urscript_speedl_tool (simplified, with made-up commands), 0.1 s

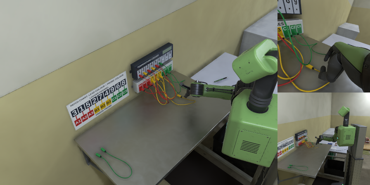R 222 980 1112, -33 90 30, 54 -8 84, 9, tips 17 30 106, 18 64 108, 6 43 74, -10 41 66. Base. Camera 1030, -5 65 76, 100 8 0

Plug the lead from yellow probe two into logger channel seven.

speedl(in_tool([0.011, 0.000, 0.059, 0.05, -0.12, 0.06]), a=5)
rq_move(231)
set_thumb([0.000, 0.000, 0.000])
set_index([0.000, 0.000, 0.000])
set_middle([0.000, 0.000, 0.000])
set_ring([0.000, 0.000, 0.000])
set_base([0.000, 0.000, 0.00])
